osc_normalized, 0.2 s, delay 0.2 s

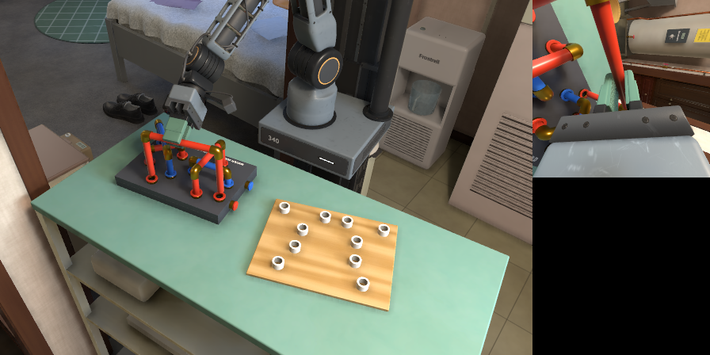R 540 -83 1034, 84 21 -50, 49 11 87, 14. Base. Camera 1107 490 1623, -64 -39 -66, -54 84 3

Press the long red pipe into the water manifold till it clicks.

[-0.002, -0.005, -0.010, 0.000, 0.000, 0.000, 1.00, 0.000, 0.000, 0.000]
